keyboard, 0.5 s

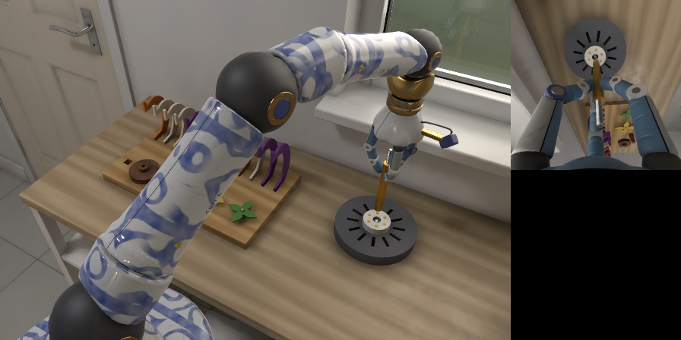R 243 622 668, -1 100 1, -92 -1 -39, 10, tips 0 -10 146, 12 7 147, -12 7 146. Base. Camera 816, -1 68 73, 100 2 0

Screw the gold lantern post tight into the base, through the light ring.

> d1 f18 x10
